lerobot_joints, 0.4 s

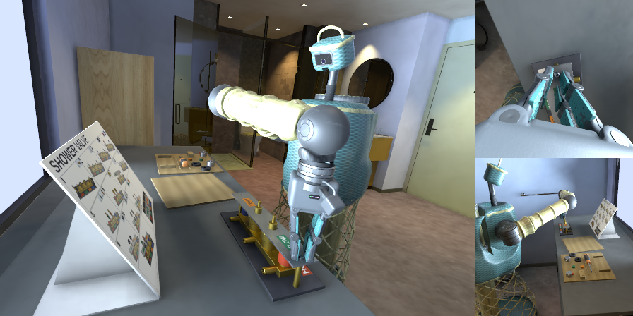R joints 105 -1 80 69 -72 -86 -144, 790 250 90, -1 0 -100, 52 -85 0, 15. Torso joints 497. Base. Camera 1201 390 364, -76 -60 -25, -63 77 9
{"j1.pos": 104.9, "j2.pos": -0.7, "j3.pos": 79.9, "j4.pos": 68.5, "j5.pos": -72.1, "j6.pos": -86.3, "j7.pos": -144.1, "grip.pos": 13, "t1.pos": 496.6, "forward.pos": 0.0, "left.pos": 0.0, "turn_left.pos": 0.0}

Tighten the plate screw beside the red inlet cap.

{"j1.pos": 105.6, "j2.pos": -0.9, "j3.pos": 78.8, "j4.pos": 68.6, "j5.pos": -70.9, "j6.pos": -85.5, "j7.pos": -135.5, "grip.pos": 0, "t1.pos": 496.7, "forward.pos": 0.0, "left.pos": 0.0, "turn_left.pos": 0.0}
